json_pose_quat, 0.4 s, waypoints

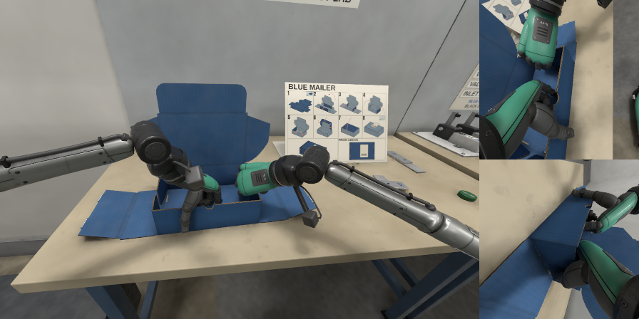R 609 -120 27, 69 -6 -72, -2 100 -9, 0, tips 12 39 124, 17 51 125, 7 46 60, -10 43 56, -22 42 51. L 523 7 26, -17 11 -98, -58 80 19, 53, tips 17 -2 125, 13 -95 126, 6 -43 69, -10 -41 61, -22 -40 55. Base. Camera 217 -15 378, 83 -16 -53, -16 -99 5
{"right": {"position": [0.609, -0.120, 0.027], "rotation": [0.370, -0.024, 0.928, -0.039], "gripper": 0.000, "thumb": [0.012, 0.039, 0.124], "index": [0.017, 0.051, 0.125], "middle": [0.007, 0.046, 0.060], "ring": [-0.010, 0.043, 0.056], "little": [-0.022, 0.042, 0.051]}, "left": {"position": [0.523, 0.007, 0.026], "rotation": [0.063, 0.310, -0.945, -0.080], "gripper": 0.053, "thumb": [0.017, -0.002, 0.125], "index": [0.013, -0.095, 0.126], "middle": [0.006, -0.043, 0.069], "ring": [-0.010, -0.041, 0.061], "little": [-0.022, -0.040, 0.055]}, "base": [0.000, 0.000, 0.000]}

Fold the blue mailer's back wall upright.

{"right": {"position": [0.614, -0.122, 0.008], "rotation": [0.421, -0.027, 0.906, -0.038], "thumb": [0.018, 0.069, 0.110], "index": [0.023, 0.023, 0.109], "middle": [0.006, 0.044, 0.063], "little": [-0.021, 0.041, 0.052]}, "left": {"position": [0.524, 0.009, 0.011], "rotation": [0.075, 0.300, -0.945, -0.101], "gripper": 0.038, "thumb": [0.015, -0.005, 0.126], "index": [0.015, -0.091, 0.127], "middle": [0.006, -0.043, 0.070], "little": [-0.021, -0.040, 0.055]}}
